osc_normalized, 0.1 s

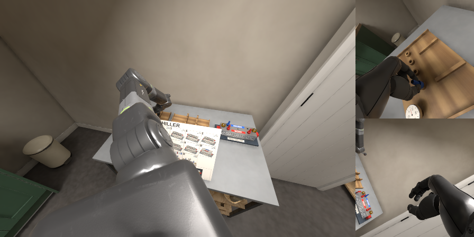R 480 -29 582, 39 55 -74, -9 82 56, 14, tips 15 32 124, 24 61 126, 6 61 125, -10 40 66, -21 39 60. L 120 761 50, 0 0 -100, 77 -64 0, 0, tips 15 -37 123, 16 -58 125, 7 -43 71, -10 -40 62, -21 -40 56. Base. Head 67 44. Camera 24 78 700, 27 66 -70, 92 -39 0

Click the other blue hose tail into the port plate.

[0.000, 0.000, 0.000, 0.000, 0.000, 0.000, 0.71, 0.000, 0.000, 0.000, 0.000, 0.000, 0.000, 0.000, 0.000, 0.000, 0.000, 0.000, 0.000, 0.000, 0.000, 0.000, 0.002, -0.002, 0.021, 0.000, 0.000, 0.000, 1.00, 0.000, 0.000, 0.000, 0.000, 0.000, 0.000, 0.000, 0.000, 0.000, 0.000, 0.001, -0.009, -0.002, 0.000, -0.007, 0.000, 0.000, 0.000, 0.000, 0.000]
